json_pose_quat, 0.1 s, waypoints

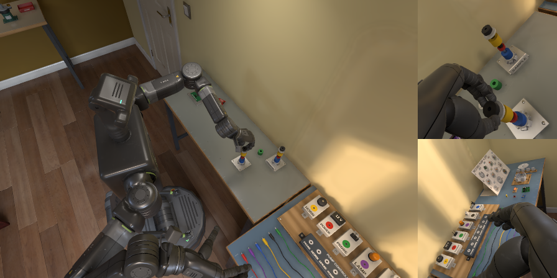R 206 -463 1321, 79 29 -54, 32 -95 -4, 96, tips 15 -12 123, 21 106 124, 4 106 125, -13 107 122, -28 104 102. L 488 -36 1005, 0 1 -100, -100 3 0, 18, tips 16 -30 124, 23 -62 125, 6 -63 125, -10 -41 57, -21 -41 52. Base. Camera 126 -534 1962, 19 53 -83, 94 -34 -1
{"right": {"position": [0.206, -0.463, 1.321], "rotation": [0.095, -0.866, -0.132, -0.472], "gripper": 0.096, "thumb": [0.015, -0.012, 0.123], "index": [0.021, 0.106, 0.124], "middle": [0.004, 0.106, 0.125], "ring": [-0.013, 0.107, 0.122], "little": [-0.028, 0.104, 0.102]}, "left": {"position": [0.488, -0.036, 1.005], "rotation": [0.000, -0.696, 0.718, 0.003], "gripper": 0.018, "thumb": [0.016, -0.030, 0.124], "index": [0.023, -0.062, 0.125], "middle": [0.006, -0.063, 0.125], "ring": [-0.010, -0.041, 0.057], "little": [-0.021, -0.041, 0.052]}, "base": [0.000, 0.000, 0.000]}

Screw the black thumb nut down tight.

{"right": {"rotation": [0.094, -0.867, -0.132, -0.471]}, "left": {"position": [0.488, -0.035, 1.005], "rotation": [-0.002, -0.433, 0.901, 0.002], "gripper": 0.003, "thumb": [0.016, -0.045, 0.120], "index": [0.023, -0.057, 0.123], "middle": [0.006, -0.058, 0.123], "ring": [-0.011, -0.042, 0.057], "little": [-0.021, -0.042, 0.051]}}
